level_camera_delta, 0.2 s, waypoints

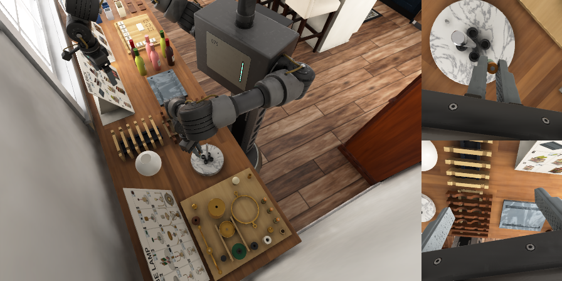R -426 660 676, 0 100 0, -72 0 69, 110. L -52 950 465, 32 93 -21, -54 0 -84, 13. Base. Camera 1079, 0 87 49, 100 0 0

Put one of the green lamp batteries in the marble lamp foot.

R500500499 L502515525500500500487 B500500500
